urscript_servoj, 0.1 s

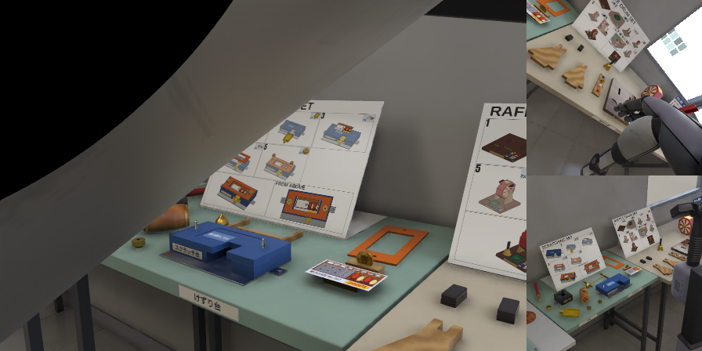R joints 143 111 68 103 -97 -85 -6, 378 -477 219, 0 0 -100, 100 0 0, 81, tips 13 -10 103, 18 89 104, 3 90 105, -11 90 102. Torso joints 701. Base. Camera 180 -522 315, 52 83 -20, 85 -53 -2
servoj([2.4966, 1.9298, 1.1900, 1.8040, -1.6929, -1.4795, -0.1013])
rq_move(0)
set_thumb([0.013, -0.010, 0.103])
set_index([0.018, 0.089, 0.104])
set_middle([0.003, 0.090, 0.105])
set_ring([-0.011, 0.090, 0.102])
set_torso([0.701])
set_base([0.000, 0.000, 0.0000])

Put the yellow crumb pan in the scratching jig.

servoj([2.4981, 1.9250, 1.1975, 1.8024, -1.6899, -1.4878, -0.0994])
set_torso([0.727])
